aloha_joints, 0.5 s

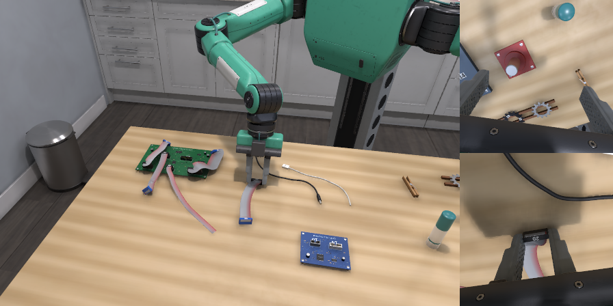R joints 83 7 -92 76 -106 72 -143, 669 95 20, 24 17 -96, -56 83 0, 29. L joints 95 85 -80 108 95 -104 24, 464 523 188, 0 0 -100, 0 -100 0, 110. Torso joints 560. Camera 1176 503 603, -56 -56 -61, -70 71 -1
[1.661, 1.484, -1.404, 1.886, 1.659, -1.811, 0.413, 1.00, 1.449, 0.122, -1.602, 1.324, -1.851, 1.254, -2.499, 0.26, 0.560]

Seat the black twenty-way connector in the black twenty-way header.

[1.660, 1.485, -1.404, 1.888, 1.659, -1.810, 0.413, 1.00, 1.540, 0.109, -1.528, 1.293, -1.797, 1.374, -2.439, 0.17, 0.561]
